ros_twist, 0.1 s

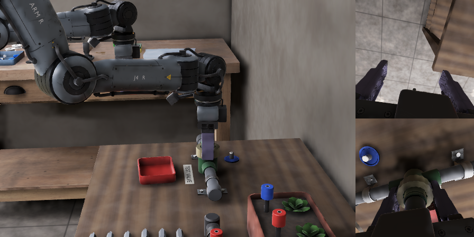R 433 31 67, 0 0 -100, -10 -100 0, 57. L 216 327 164, 0 0 -100, 0 -100 0, 94. Base. Camera 323 -1072 555, 3 94 -34, 100 -4 -2

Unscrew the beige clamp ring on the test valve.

right_twist: {linear: {x: 0.000, y: 0.000, z: 0.000}, angular: {x: 0.00, y: 0.00, z: 1.13}}
right_gripper: {position: 0.047}
left_twist: {linear: {x: 0.000, y: 0.000, z: 0.000}, angular: {x: 0.00, y: 0.00, z: 0.00}}
left_gripper: {position: 0.094}
cmd_vel: {linear: {x: 0.000, y: 0.000}, angular: {z: 0.00}}
